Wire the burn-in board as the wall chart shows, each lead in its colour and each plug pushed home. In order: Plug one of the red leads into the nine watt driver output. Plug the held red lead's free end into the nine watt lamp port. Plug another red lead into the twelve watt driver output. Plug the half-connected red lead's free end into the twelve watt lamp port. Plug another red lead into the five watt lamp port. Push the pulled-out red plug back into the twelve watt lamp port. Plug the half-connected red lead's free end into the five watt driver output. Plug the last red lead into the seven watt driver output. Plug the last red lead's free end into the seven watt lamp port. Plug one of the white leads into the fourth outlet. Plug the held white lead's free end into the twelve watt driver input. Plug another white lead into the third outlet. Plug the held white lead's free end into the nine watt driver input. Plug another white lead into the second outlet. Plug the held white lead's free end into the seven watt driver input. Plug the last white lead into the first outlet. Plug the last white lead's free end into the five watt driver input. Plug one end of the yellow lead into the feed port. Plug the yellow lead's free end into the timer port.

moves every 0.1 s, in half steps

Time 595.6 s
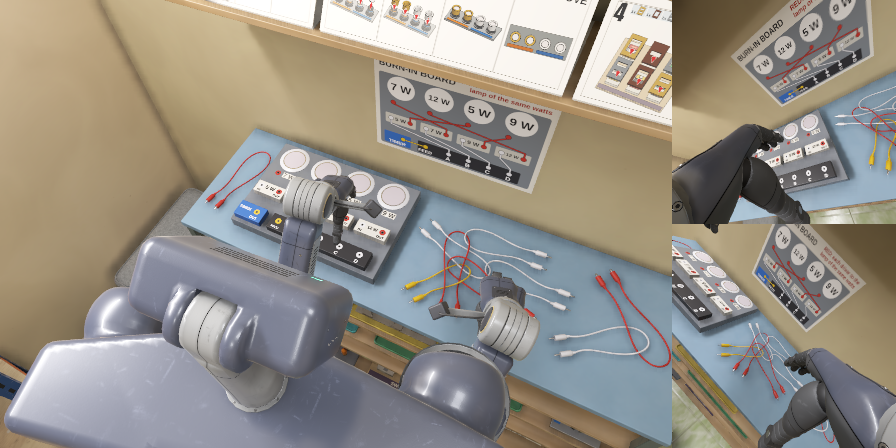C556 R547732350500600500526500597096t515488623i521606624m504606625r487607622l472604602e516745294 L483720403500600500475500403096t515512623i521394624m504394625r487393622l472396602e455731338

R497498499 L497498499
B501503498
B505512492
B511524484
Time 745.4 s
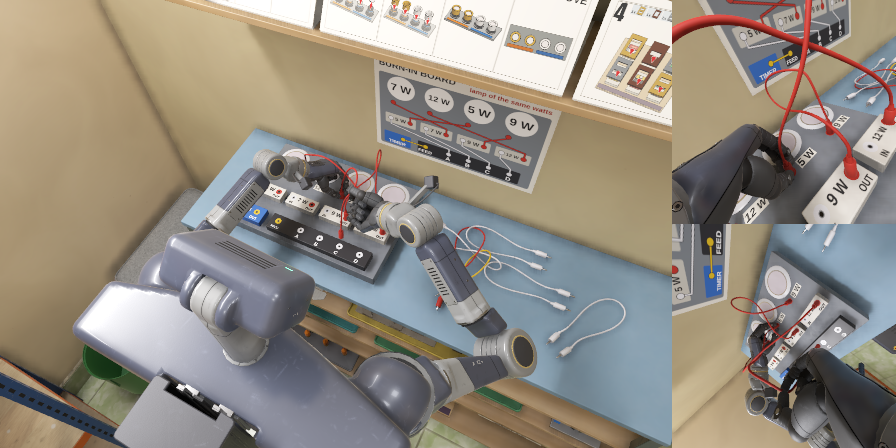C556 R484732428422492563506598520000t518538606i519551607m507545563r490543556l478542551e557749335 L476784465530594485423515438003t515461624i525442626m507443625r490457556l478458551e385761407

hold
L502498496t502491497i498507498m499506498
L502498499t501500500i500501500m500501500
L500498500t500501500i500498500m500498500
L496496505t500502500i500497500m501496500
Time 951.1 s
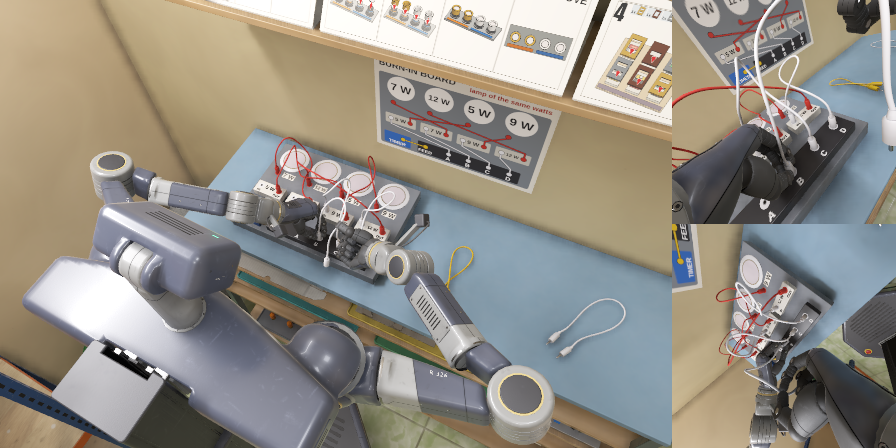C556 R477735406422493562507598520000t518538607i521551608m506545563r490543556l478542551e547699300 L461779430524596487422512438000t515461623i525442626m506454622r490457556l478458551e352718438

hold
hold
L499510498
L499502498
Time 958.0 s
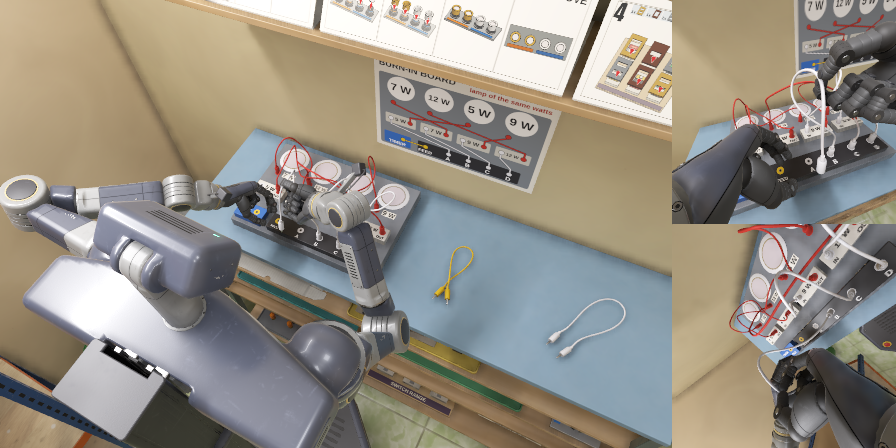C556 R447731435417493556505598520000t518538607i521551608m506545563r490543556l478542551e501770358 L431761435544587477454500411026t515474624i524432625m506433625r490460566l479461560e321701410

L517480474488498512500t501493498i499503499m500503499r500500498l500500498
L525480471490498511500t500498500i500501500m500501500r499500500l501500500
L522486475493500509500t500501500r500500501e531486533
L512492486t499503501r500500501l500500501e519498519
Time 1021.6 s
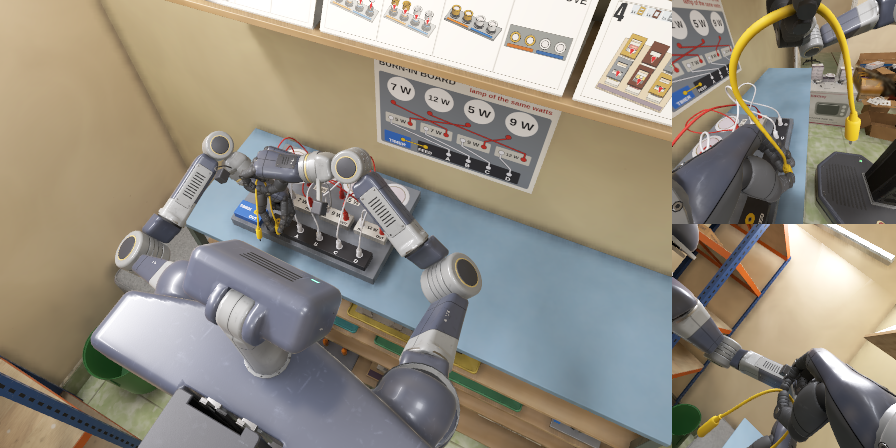C556 R435717423437577513425436515000t518539606i519551608m507545563r490543556l478542551e534732367 L439760426501586448400500499004t515464624i524446626m506444625r490459558l479460553e367741398

R516544507500504500500 L498520532509476499500
R522564510501508502500 L498528546513466499500t501488496r499499499l500499499e486510478
R528580511501512502500 L492526552516456500500
R532588511501514502500e520556464 L485520552519448500500
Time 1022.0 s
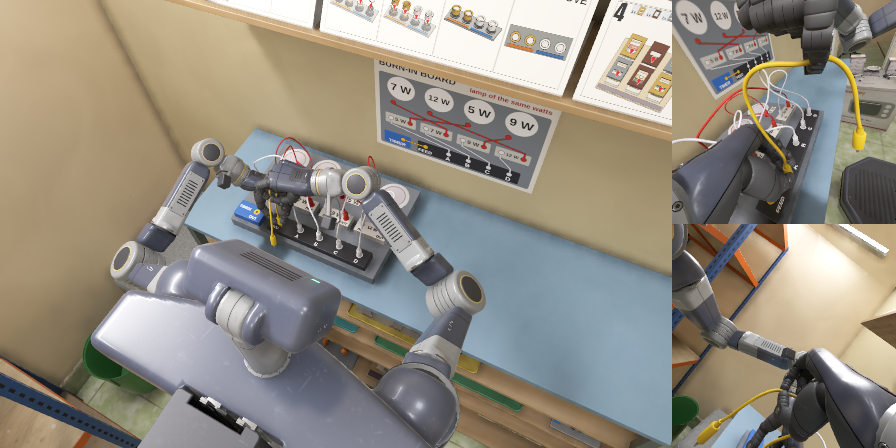C556 R440732426437576517427435520000t518539606i519551608m507545563r490543556l478542551e536742362 L438766437514590459404502471004t515464624i525446626m506444625r490458557l478459552e365744393

R532576506501516502500 L481510542522448501500t502487496i497507497r500499499
R531556500501520502500 L479504531519452500500
R525534494501522502500 L483510522516462500500
R518514491501520502500 L488520515512472500500
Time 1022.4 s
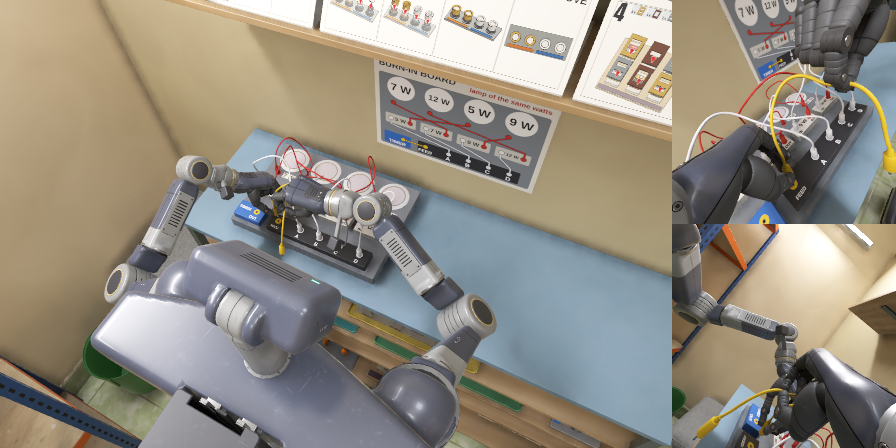C556 R446743426440575527432434530000t518539606i519551608m507545563r490543556l478542551e542752354 L434769445525594478419508442004t515464624i523446626m506444625r490458556l478459551e361749383

R514504492498516501500 L493524507507484500500e497516476
R507500493500512500500 L496522500503494501500e499510487
R503498493501508502500 L499514498e501506495
L501504497
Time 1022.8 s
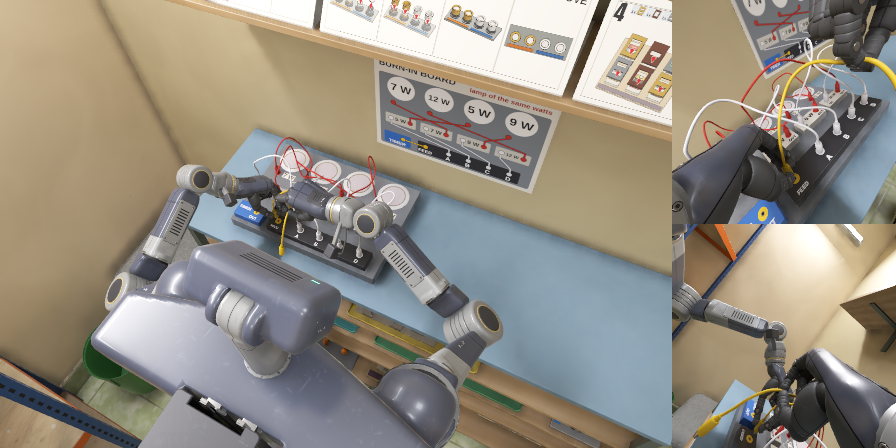C556 R447744426441574532435433536000t518539606i519551608m507545563r490543556l478542551e545753350 L433773446526595481422509438004t515464624i523446626m506444625r490458556l478459551e361752379

R502498496500502500500
hold
R501498497
hold
hold
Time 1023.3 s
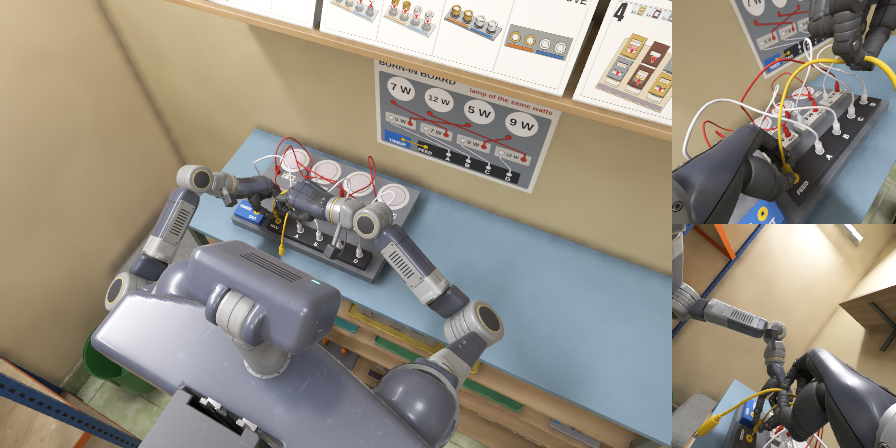C556 R448744426442574533435433536000t518539606i519551608m507545563r490543556l478542551e545753350 L433773446526595481422509438004t515464624i523446626m506444625r490458556l478459551e361752379

L501502495502500496500
L503506493506500494500
L501508495
L500508496503500498500
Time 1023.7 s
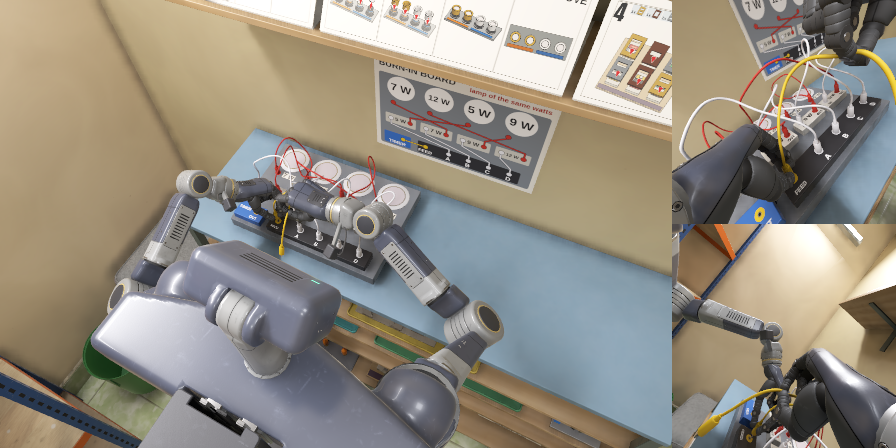C556 R448744426442574533435433536000t518539606i519551608m507545563r490543556l478542551e545753350 L434774445528594483422512438004t515464624i523446626m506444625r490458556l478459551e361755376

L501510497
L501510497
hold
hold
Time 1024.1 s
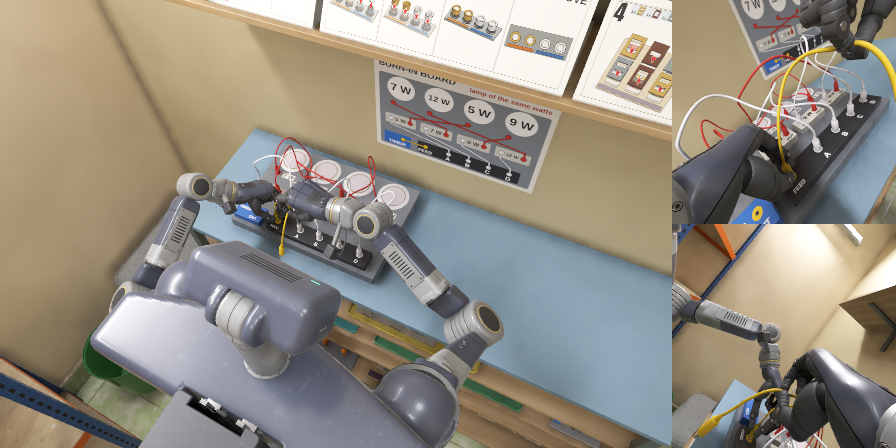C556 R448744426442574533435433536000t518539606i519551608m507545563r490543556l478542551e545753350 L434776445529594484422514438004t515464624i524445626m506444625r490458556l478459551e362756375

hold
L501508497t501482494i498511496m500509497
L500512496t501480493i498513495m500510496
L501512497t501480492r500499500
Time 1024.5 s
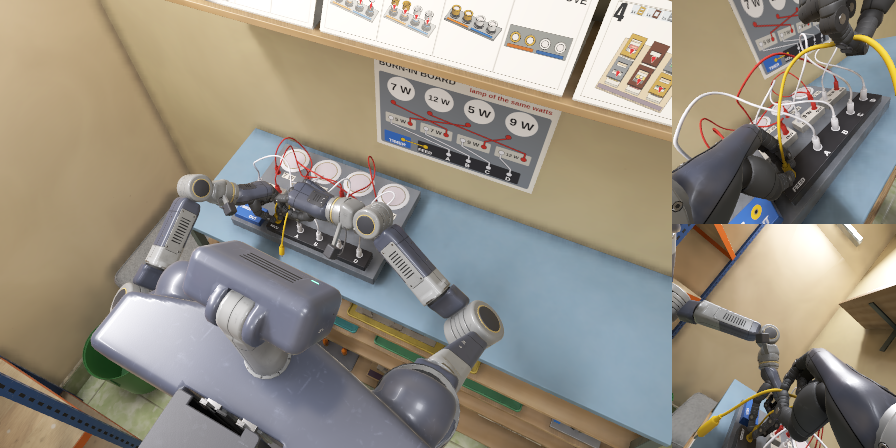C556 R448744426442574533435433536000t518539606i519551608m507545563r490543556l478542551e545753350 L434777445529594484423514438002t515462624i525447625m506443626r490457556l478459551e362757374

L502512496i497510496m499512494
L502512496
L502514496t502481492i497509496
L502516496
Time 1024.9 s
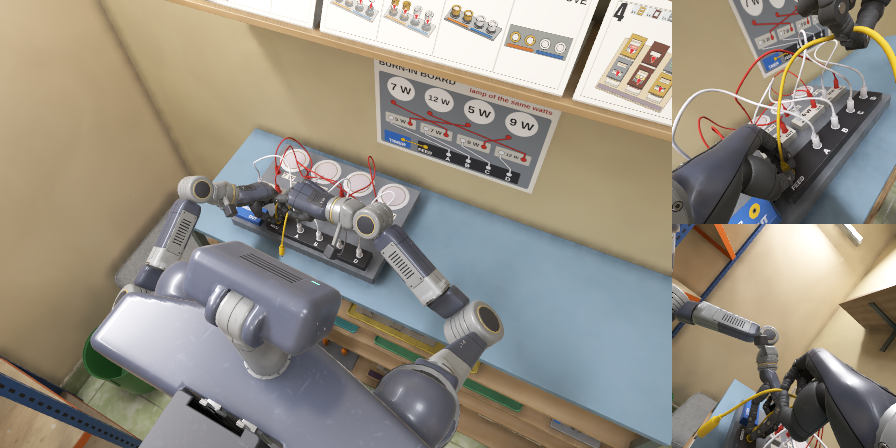C556 R448744426442574533435433536000t518539606i519551608m507545563r490543556l478542551e545753350 L434779445529594485423514438001t515462623i524449625m505444625r490457556l478459551e363757374

L502514496
L502514496498500501500
hold
hold
L502508496
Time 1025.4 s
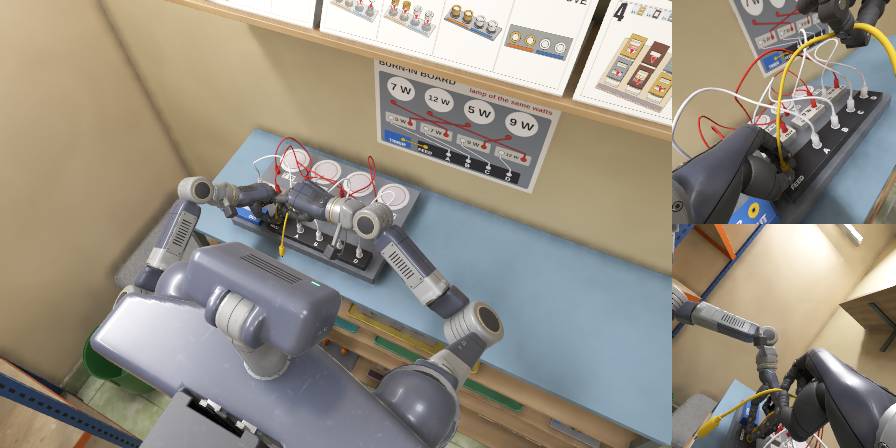C556 R448744426442574533435433536000t518539606i519551608m507545563r490543556l478542551e545753350 L434779445529594485423514438001t516461623i525448625m505443625r490457556l478459551e363758374

L502502496
L502496496
hold
hold
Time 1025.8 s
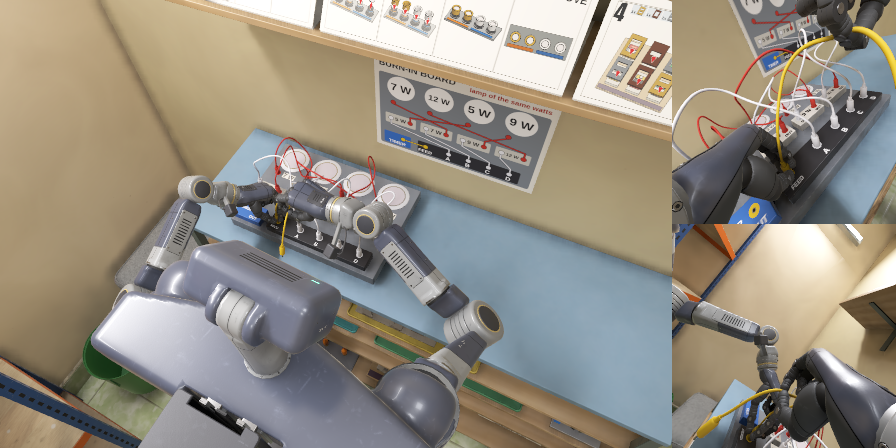C556 R447744426442574533435433536000t518539606i519551608m507545563r490543556l478542551e545753350 L434779445529594484423513438001t515461623i525448625m505443626r490457556l478459551e363757374

L501498497t502486495i497508497m500509496
Lt501495499i499503499m500503499
L500500500t500501500i500499500m500499500
L495498503t500502500i500498500m500498500
L484488517t500503500i500497500m500496500
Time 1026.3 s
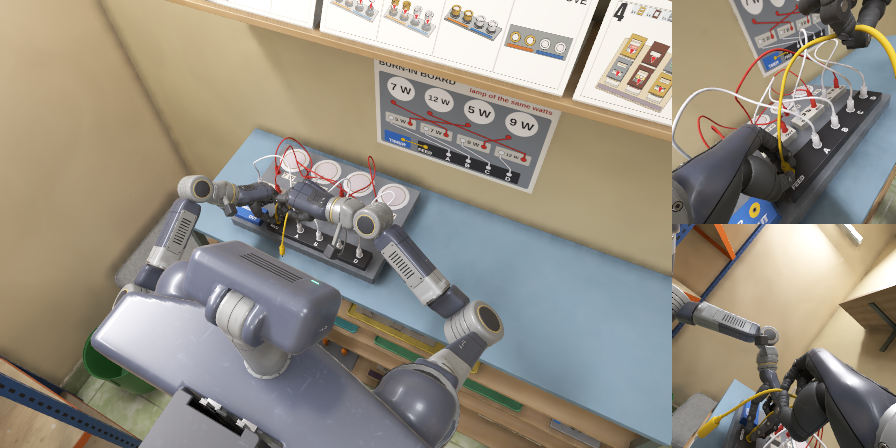C556 R448744426442574533435433536000t518539606i519551608m507545563r490543556l478542551e545753350 L433779445529594484422513438004t515463624i525446626m505442626r490457556l478459551e363757374

L474478527t500504500i500496500m500496500e490474522
R499498498 L470470516t500510500i499488499m501492500r500502503l500501501
R496498500 L470470490t500508501i499488499r500501503l501502505
R489498505 L462478469496494498500i498492500r500502507l500501504
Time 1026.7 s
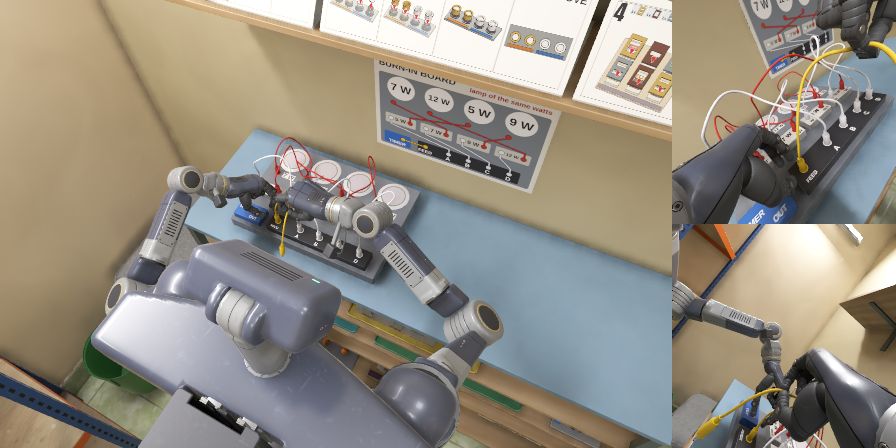C556 R447744426442574532435433536000t518539606i519551608m507545563r490543556l478542551e545753351 L427773448529594484423513438023t515471624i525433625m505434626r490458558l478460553e360753375

R481496511 L452486459492488498500i499499500r500500504l500501503
R470496523 L442486477484478496500t500501500i499502500r500500504l500500502
R459496532e470478535 L437484504477470493500m501500500r500500502e482484483
R449496538e460474538 L441484519476468491500r500500502l501500502e482476497
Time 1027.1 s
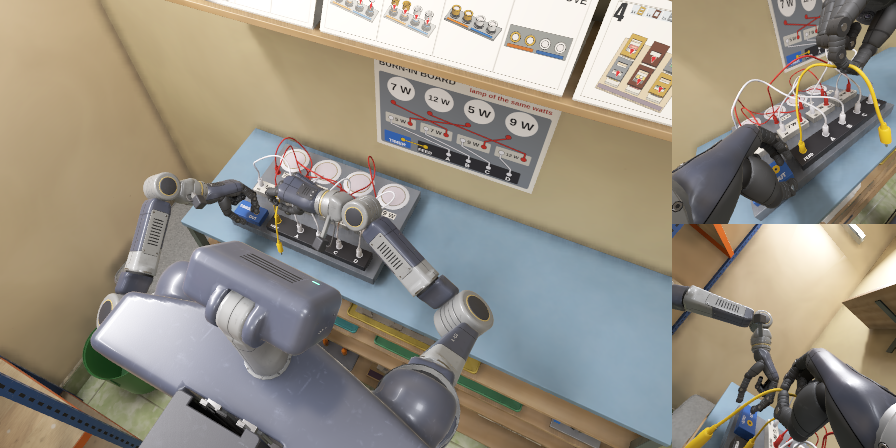C556 R442743430442574532435433536000t518539606i519551608m507545563r490543556l478542551e539750356 L417770443534592479432509427026t515473624i524432626m506433626r490459563l478461557e357753367

R444494543e449474538 L451484523478470495500
R446492542e444476534 L467488515485478498500r500501501l500500502
R449492538e443478530 L485492507492488498500r500501501
R458494531e449482524 L496496500r500501501
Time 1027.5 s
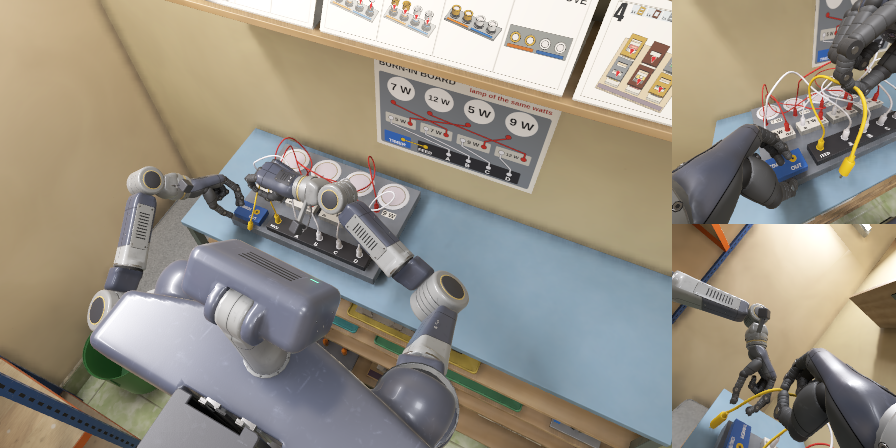C556 R428742442442575532435433536000t518539606i519551608m507545563r490543556l478542551e527744364 L407767447543586474448500415026t515474624i524432626m507433626r490459565l478461559e355749368

R468496524e459486518
R479496515
R488496507
R497498502
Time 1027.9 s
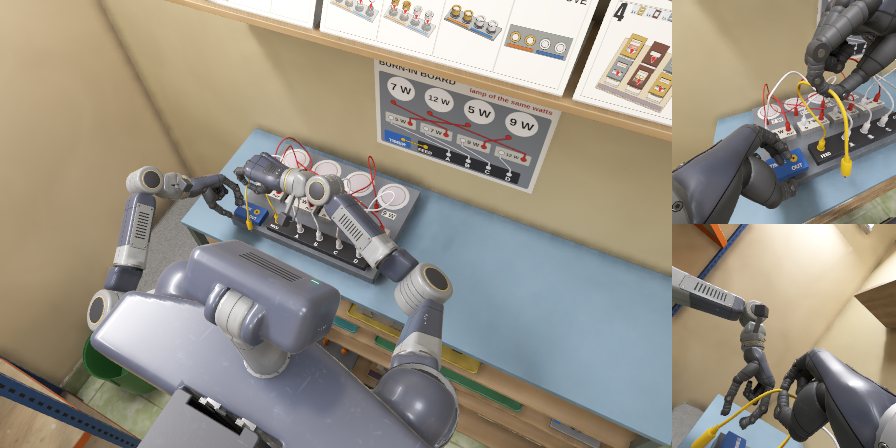C556 R422742446442574532435433536000t518539606i519551608m507545563r490543556l478542551e521742367 L407767448543586474448500414026t515474624i524432626m507433626r490460566l478461559e355749368

R499498498
hold
hold
hold
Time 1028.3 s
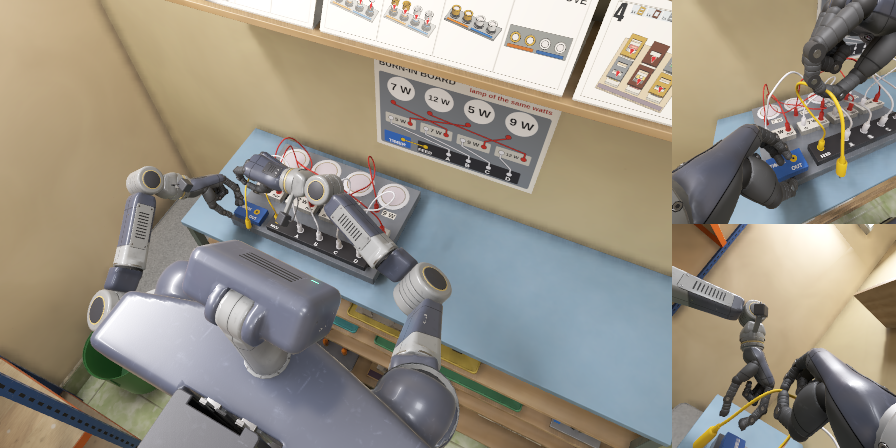C556 R422741446442574533435433536000t518539606i519551608m507545563r490543556l478542551e520742367 L407767447543586474448500414026t515474624i524432626m507433626r490460566l478461559e355749368

hold
hold
hold
hold
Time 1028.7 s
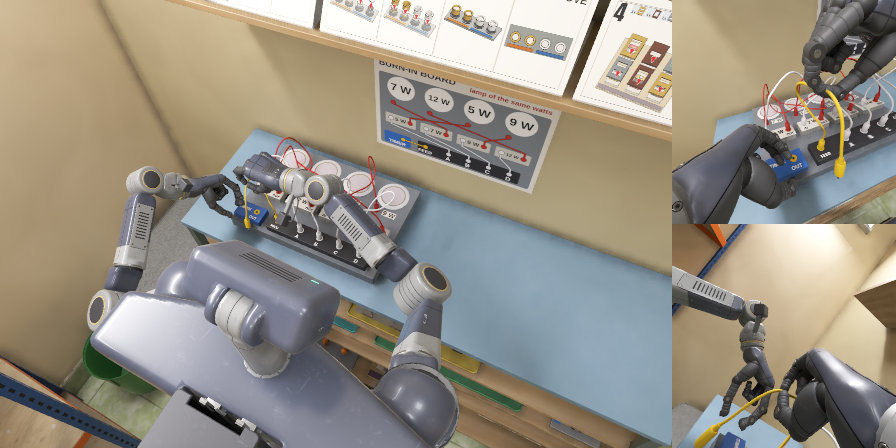C556 R422742446442574533435433536000t518539606i519551608m507545563r490543556l478542551e521742367 L407768448543586474448500414026t515474624i524432626m507433626r490460566l478461559e355749368

L505492485495500503500t500499500i500501500m500501500
L508484471487500506500
L517478459480500510500i500501500
L525476452478500511500
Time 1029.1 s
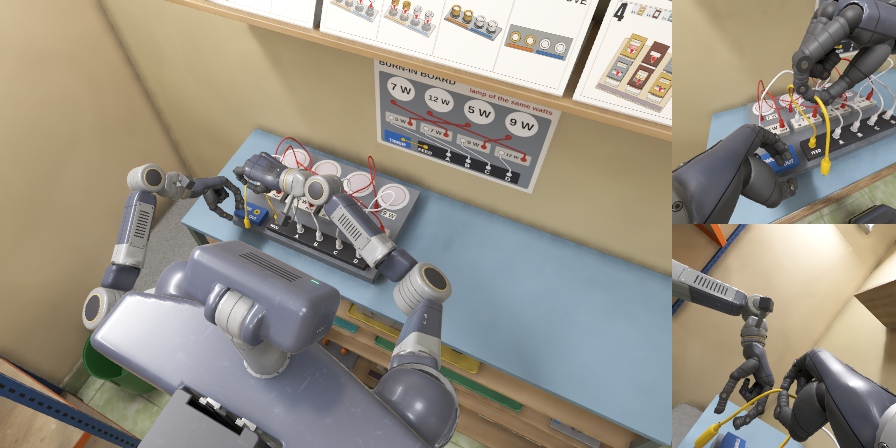C556 R422742446442574533435433536000t518539606i519551608m507545563r490543556l478542551e521742367 L409765442539585466449490415024t515473624i524433625m507434626r490460566l478460559e353746368

L525484464485500507500
L520494479
L512498488498502501500
hold
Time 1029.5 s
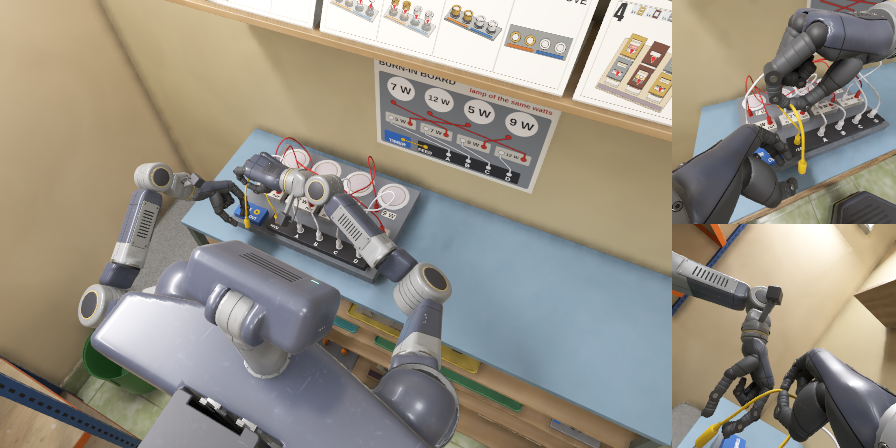C556 R422742446442574533435433536000t518539606i519551608m507545563r490543556l478542551e520742367 L413763437536584460449483416024t515473624i524433625m507434626r490460566l478460559e352744369

L501498497500500500500
hold
L501498497502500499500i500501500m500501500
L502496496508500498500t500496499i500503499m500503499
L506494491514500496500t500498500i500502500m500502500
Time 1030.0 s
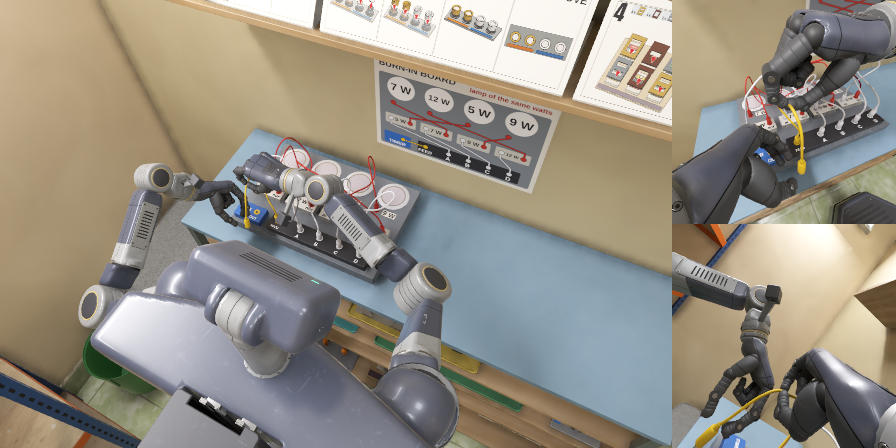C556 R422742446442574533435433536000t518539606i519551608m507545563r490543556l478542551e520742367 L413763436537584461449483416023t515473624i524434625m507434626r490460566l478460559e352745368

L515496486512500497500t500496499i500502499m500502499
L521498485t501493498i499504499m500504498r500500497l501500498
L518500487t500501500i500500501m500499500r500500501l501500500e500500496
L513500490i500499501r500500501
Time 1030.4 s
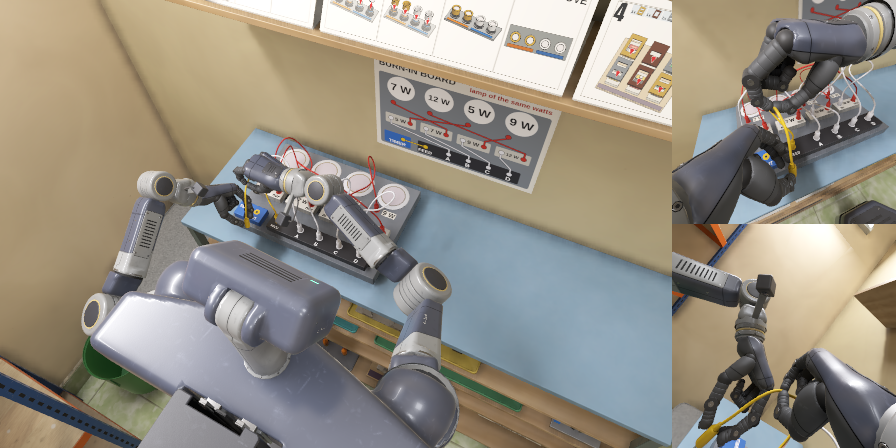C556 R422741446442574533435433536000t518539606i519551608m507545563r490543556l478542551e520742367 L417762434538586467448490415014t516467623i523438625m507438624r490460564l479460558e353747365

L507498493
hold
Lt500500501
Lt500497501i500504500m500504500
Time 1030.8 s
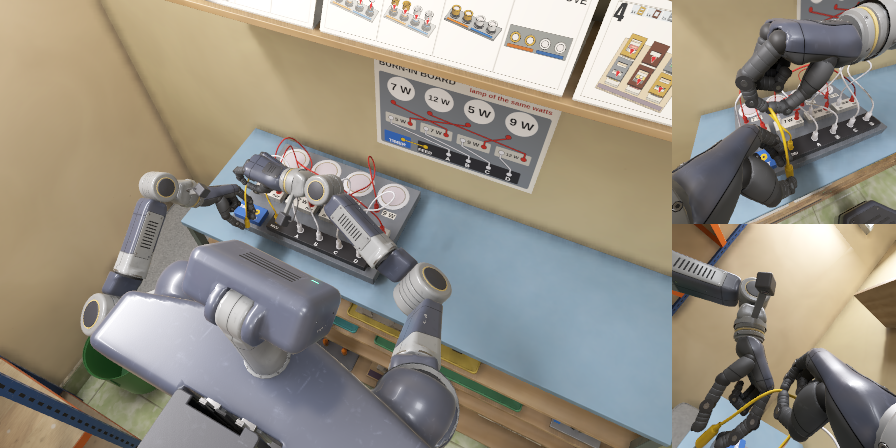C556 R422742446442574533435433536000t518539606i519551608m507545563r490543556l478542551e520742367 L418762434538586467448490415020t515471624i524436625m507436625r490460566l479461559e353747365

Lt500496500i500505500m500505500
Lt500494500i500505500m500505500
Lt500495500i500506500m500505500
Lt500496500i500506500m500505500
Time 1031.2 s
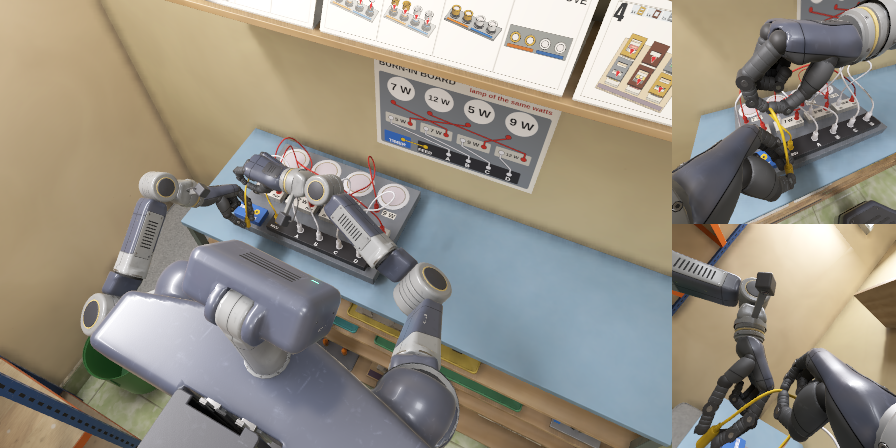C556 R422742446442574533435433536000t518539606i519551608m507545563r490543556l478542551e520742367 L418762434538586467448490415009t515466625i524442626m507442625r490460566l479461559e353747365

Lt500500499i500501500m500505500
Lt500500499m500505500
Lm500505500
Lt501493499i499506499m500501499
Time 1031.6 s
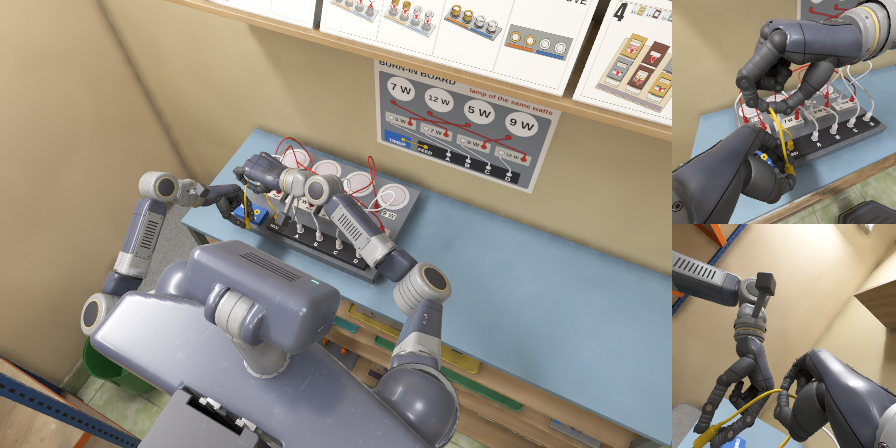C556 R422742446442574533435433536000t518539606i519551608m507545563r490543556l478542551e520742367 L418762434538586467448490415008t515467624i524442626m507446626r490460566l479461559e353747365

Lt501488497i499508498m499502498r500500497l500500498
Lt501489497i499506498m499501498
Lt501489497i499506498m499503498r500500497l500500497
Lr500500497
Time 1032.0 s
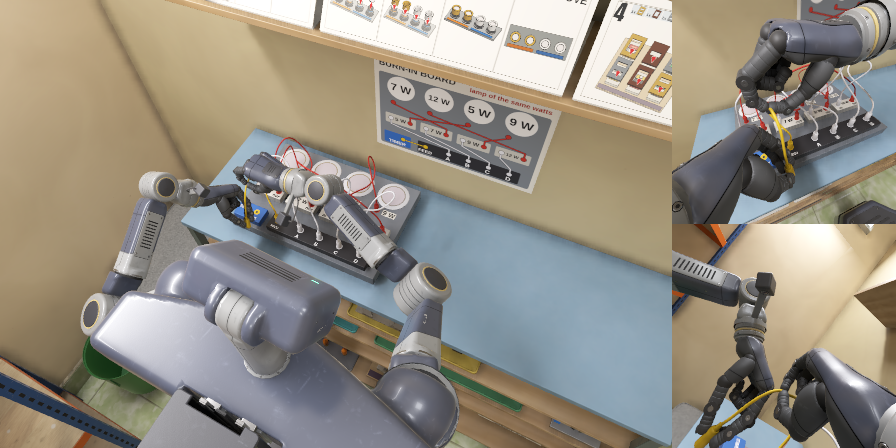C556 R422742446442574533435433536000t518539606i519551608m507545563r490543556l478542551e520742367 L418762434538586467448490415005t514465624i524443626m506446625r490460563l479460557e353747365

Li498507497r500500497l501499498
Li498508497r500500497l501499498
Rt500507497 Li498509497r500500497l500499498
R501498497499500498500t499499502i499502501m500500503r500499502l500499501 Lt502490497l500500498
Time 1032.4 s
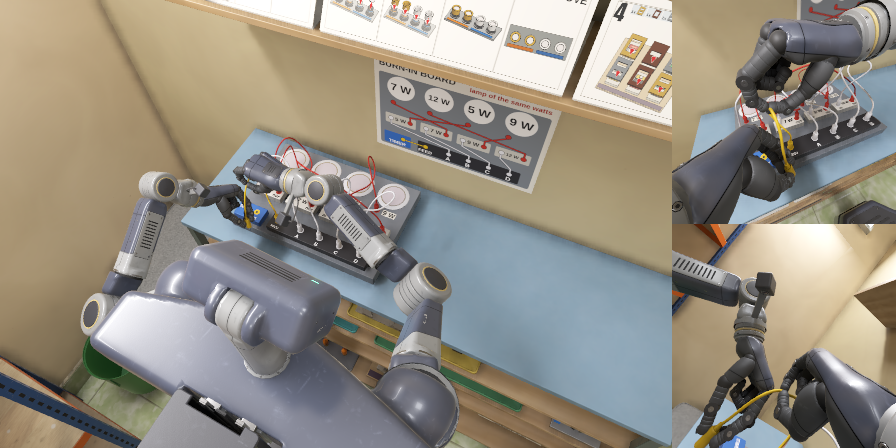C556 R422742446442575533435433536000t518539606i519551608m507545563r490543556l478542551e520742367 L418762434538586467448490415004t514464624i525444626m506446624r490460559l479459554e353747365

R502496496496500493500t498483509i497519508m500499506r500498506l501498505 Lr500499497l500500498
R501492495488500477500t496473510i496532509r500499506l500499505 Ll500499498
R502486496480500463500t496474508i497529507m500499509r500499507l501498507 Lt503489497
R506478494475500455500t499484503m500500506 Lr499499499l500499499
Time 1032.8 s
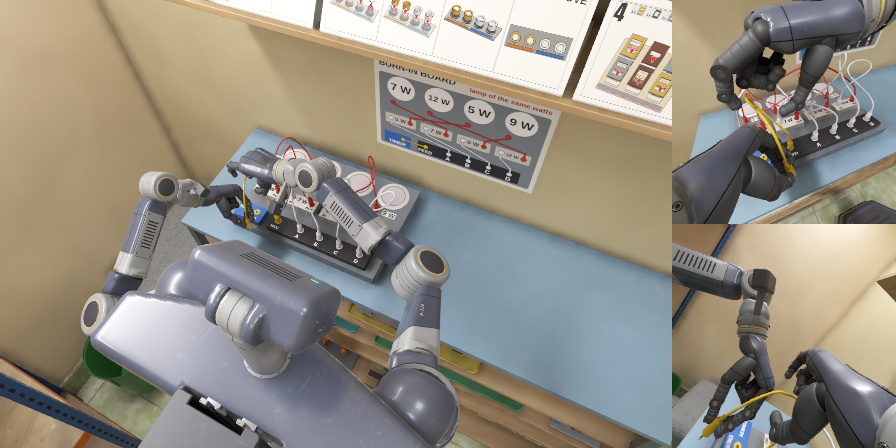C556 R423740446458588523423453543035t514512617i515582618m507543572r490541564l479539558e519731371 L418762434538586467448490415004t514464624i525444626m506447624r491459557l478458552e353747365

R513468490473500451500r500499503 Li497509497
R526448484480500463500 Lt503489496r499498499
R536436478488500477500r500500501e495428503 Li497510496m500503499e501502502
R534446479495500489500e513450499 Lt503488496
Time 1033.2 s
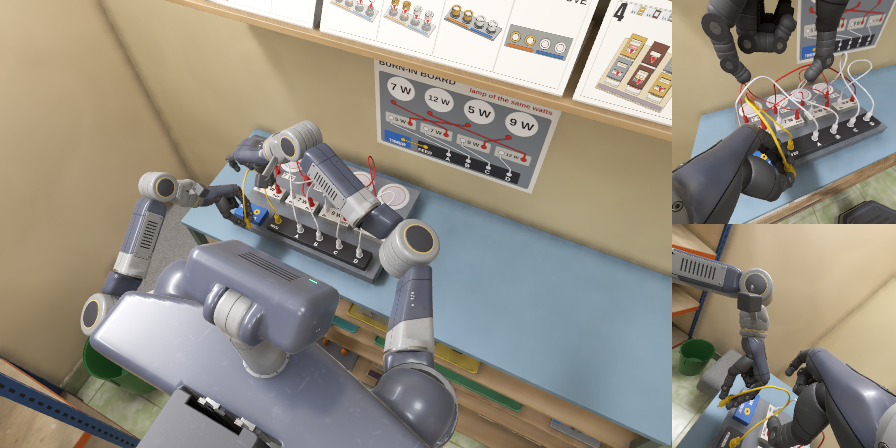C556 R430730442482598511415479548041t515508617i515585618m507544574r490540566l479539559e514711374 L418762434538586467448490415003t514464624i524444626m506447624r490457556l478458551e353747365

R524464485e512476500 Li498511496
R511482491
hold
hold
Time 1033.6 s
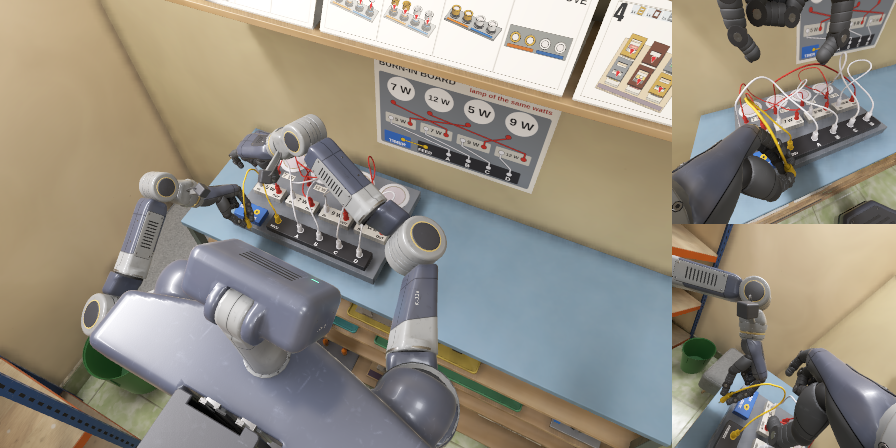C556 R432726441482598510415479548041t515508617i515585618m507544574r490540566l479539559e516708374 L418763434538586466448490415003t514464624i525444626m506447624r490457556l478458551e353747365

hold
hold
R513498490500502500500 L497508499504504500500
R528500481500506500500 L492520502510512501500
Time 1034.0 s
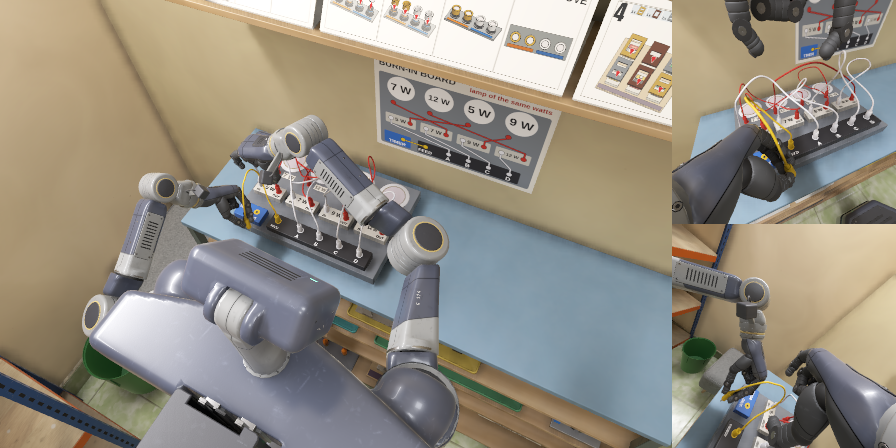C556 R433726440482598510415479549041t515508617i515585618m507544574r490540566l479539559e518708374 L417764434537587468446492416003t514464624i525444626m506447624r490457556l478458551e353748364

R553502468501512502500 L487522510517522501500
R578504455501516502500 L485518521524530502500
R597506443501520502500e614512463 L490510537528532504500
R606506435501524502500e617510450 L498502550525532503500e503490547
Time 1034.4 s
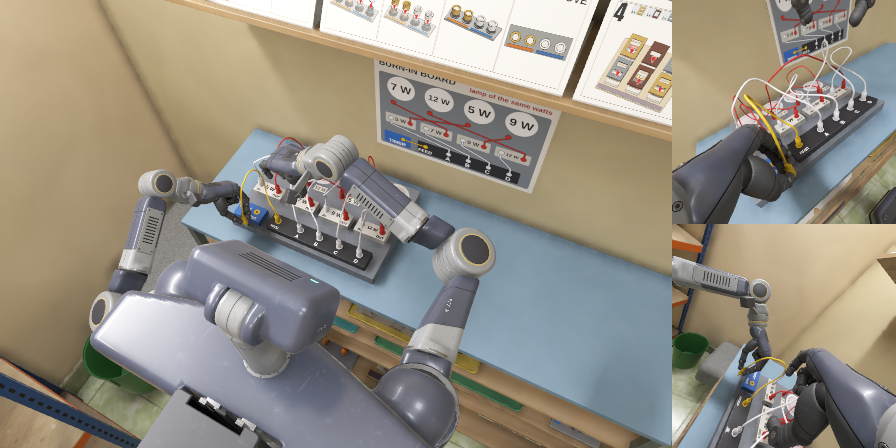C556 R452728430482597515423477560041t515508617i515585618m507544574r490540566l479539559e538712369 L414768441529593476429505430003t514464624i525444626m506447624r490457556l478458551e355750367

R609506433501524502500e609514440 L511500557518524503500i497511495m500502499e507482557
R609506436501524502500e601514431 L518502557513514502500e513486555
R609506436501524502500e593516422 L520512544507506500500e514496543
R609506433501524502500e585516413 L515522528
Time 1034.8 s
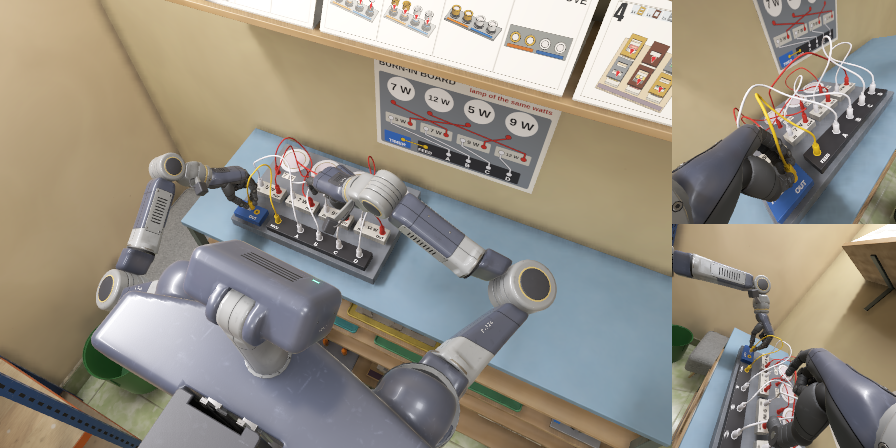C556 R473729418483597519435475571041t515508617i515585618m507544574r490540566l479539559e562715353 L417770452526595481422509438003t514464624i525445625m506447624r490457556l478458551e358747379

R609506433501522502500e577520404 L509520511
R609506433501522502500e563526400 L503512501
R610508435500524500500e555530394 L501506497
R610508435500524500500e545530386
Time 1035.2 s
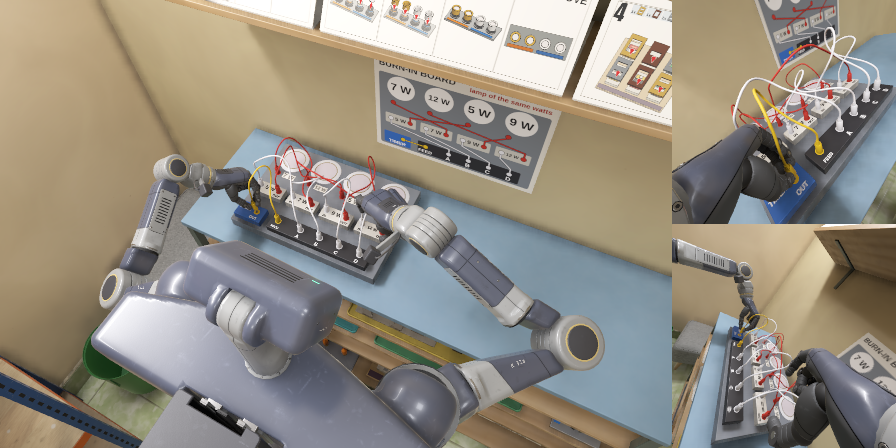C556 R500731402486596524451472583041t515508617i515585618m507544574r490540566l479539559e577721330 L418773454526595481422509438003t514464624i525445625m506447624r490457556l478458551e359749380

R609506436501524502500e532530380
R609506436503524501500e518536376 Lt505487496
R611508437502524499500e508538371
R611508437500524500500
